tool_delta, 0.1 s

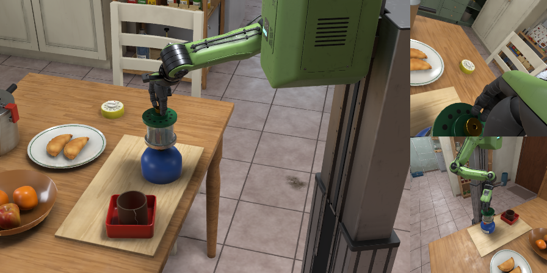R -117 840 1381, 0 100 1, -36 -1 93, 33, tips 16 22 124, 24 70 125, 6 70 125, -10 40 62. Base. Camera 1086, 1 56 83, 100 -1 0

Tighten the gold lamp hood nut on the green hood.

R501499501500500498501t499500500i500500500m500501500r500501503 B500500500
